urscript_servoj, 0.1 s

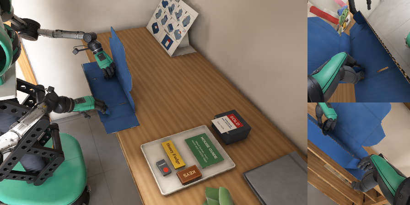R joints -21 61 -31 137 -30 -48 76, 335 -179 803, 34 4 -94, 93 14 34, 49, tips 15 14 124, 21 78 125, 4 79 125, -12 80 122, -27 82 109. L joints 25 33 -37 98 60 -60 -55, 467 90 778, 23 2 -97, -16 99 -2, 0, tips 18 -38 123, 19 -50 125, 4 -49 124, -12 -48 121, -27 -48 109. Torso joints 279. Base. Camera 253 -933 1573, 32 65 -69, 91 -40 5
servoj([-0.3632, 1.0680, -0.5497, 2.3850, -0.5166, -0.8395, 1.3319]) # right
rq_move(125) # right
set_thumb([0.015, 0.014, 0.124]) # right
set_index([0.021, 0.078, 0.125]) # right
set_middle([0.004, 0.079, 0.125]) # right
set_ring([-0.012, 0.080, 0.122]) # right
set_little([-0.027, 0.082, 0.109]) # right
servoj([0.4369, 0.5832, -0.6468, 1.7091, 1.0484, -1.0441, -0.9657]) # left
rq_move(255) # left
set_thumb([0.018, -0.038, 0.123]) # left
set_index([0.019, -0.050, 0.125]) # left
set_middle([0.004, -0.049, 0.124]) # left
set_ring([-0.012, -0.048, 0.121]) # left
set_little([-0.027, -0.048, 0.109]) # left
set_torso([0.279])
set_base([0.000, 0.000, 0.0000])

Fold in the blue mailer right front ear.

servoj([-0.1724, 1.1427, -0.5998, 2.3653, -0.2006, -0.7529, 1.1364]) # right
rq_move(122) # right
set_index([0.021, 0.079, 0.125]) # right
set_middle([0.004, 0.080, 0.125]) # right
servoj([0.4327, 0.5711, -0.6608, 1.6610, 1.0485, -1.0315, -0.9949]) # left
set_thumb([0.018, -0.059, 0.115]) # left
set_index([0.020, -0.040, 0.121]) # left
set_middle([0.004, -0.046, 0.122]) # left
set_ring([-0.012, -0.048, 0.120]) # left
set_torso([0.278])
